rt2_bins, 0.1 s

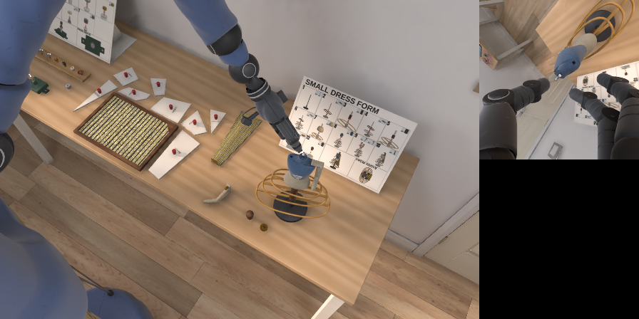R -245 -875 1157, -60 -18 -78, 76 -44 -48, 54, tips 0 -26 176, 15 71 178, -15 28 178. Base. Camera -600 -327 2087, 38 -36 -85, -69 -73 0

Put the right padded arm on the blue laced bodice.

0 140 131 120 142 126 132 165 128 128 128 128 128 128 128 128 128 128 128 128
